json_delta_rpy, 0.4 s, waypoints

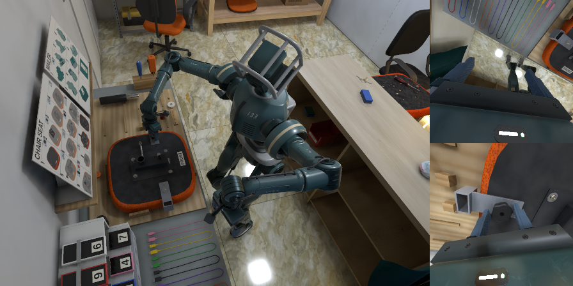R 443 -307 114, 0 0 -100, -18 98 0, 50. L 449 366 385, 0 0 -100, 0 -100 0, 110. Base. Camera 732 640 1277, -37 -50 -78, -85 52 7

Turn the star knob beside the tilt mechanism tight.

{"right": {"position": {"x": 0.1, "y": -0.4, "z": -0.5}, "rotation": {"roll": 0.0, "pitch": 0.0, "yaw": -0.2}, "grip": 0.00}, "left": {"position": {"x": 0.0, "y": 0.1, "z": 0.0}}, "base": {"forward": -0.1, "left": 0.0, "turn_left": 0.0}}
